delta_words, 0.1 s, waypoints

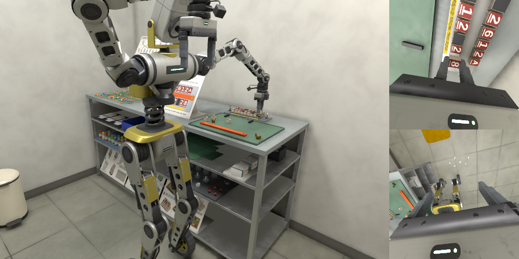R 11 59 750, 0 100 0, -64 0 -76, 110. L 432 411 1553, 0 100 1, 63 0 78, 25. Base. Camera 1326, 1 34 94, 100 -2 0

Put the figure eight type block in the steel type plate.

R down 1 L left 1 down 20 near 1 close 10 B500500500
